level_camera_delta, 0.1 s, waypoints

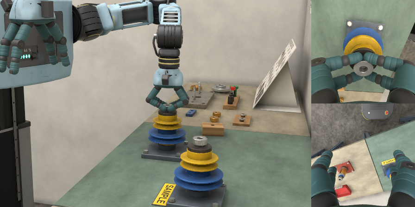R -241 130 885, 0 100 0, 57 0 82, 112, tips 19 -66 131, 19 66 131, -19 66 131, -19 -66 131. L 39 322 1230, -1 100 0, -99 -1 15, 1, tips 19 8 107, 19 -9 107, -19 -7 107, -19 9 107. Base. Camera 1302, 0 23 97, 100 -1 0

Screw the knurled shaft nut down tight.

R500500500500500500500 L499498500500499500499t500501502i500503500m500501501r500497500 B501500500
